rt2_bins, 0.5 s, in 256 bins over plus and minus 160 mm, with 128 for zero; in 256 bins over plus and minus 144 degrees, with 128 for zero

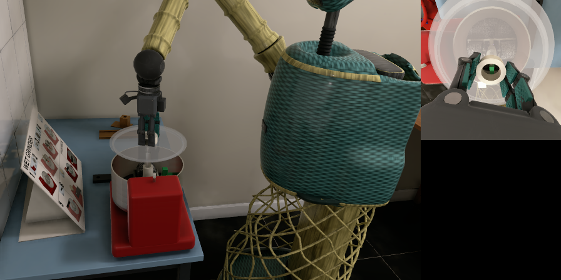R 596 93 297, -2 1 -100, -19 -98 -1, 52. Base. Camera 563 1140 861, -14 -87 -47, -99 10 9

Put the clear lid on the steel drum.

0 129 128 113 128 128 128 160 128 128 128
